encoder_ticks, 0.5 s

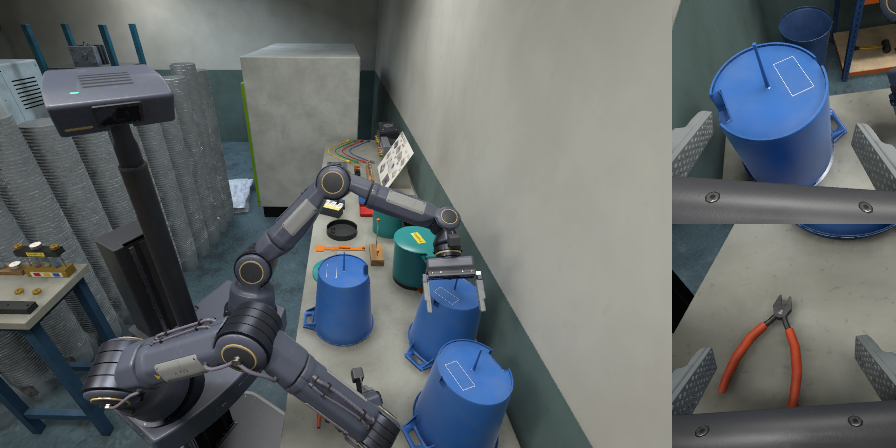R joints -31 71 -24 70 43 81 39, 432 91 86, -57 45 -69, 63 78 -1, 110. L joints 28 33 10 65 31 69 73, 612 307 316, 42 -69 -59, -90 -38 -20, 110. Torso joints 589. Base. Camera 650 -318 908, -44 72 -54, 86 52 0
1690,2858,1773,2844,2538,2968,2496,110,2365,2424,2158,2793,2406,2832,2882,110,589,0,0,2048

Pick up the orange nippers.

1688,2869,1777,2830,2538,2971,2503,110,2365,2425,2158,2792,2406,2833,2882,110,588,0,0,2048
